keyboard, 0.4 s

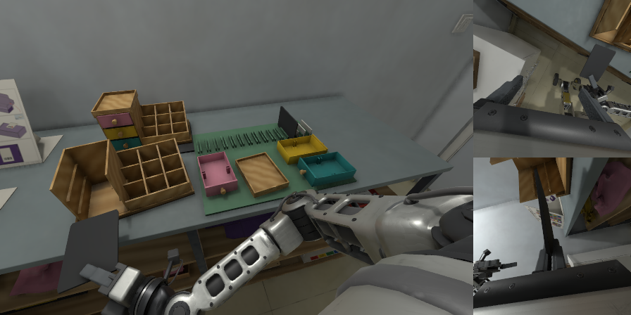R -287 423 137, -95 0 30, 0 100 0, 5. L -474 184 61, 0 100 0, 87 0 50, 110. Base. Head -30 41. Camera 1342, 0 66 75, 100 0 0

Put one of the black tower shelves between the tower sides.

R> a6 f7 w10 x4
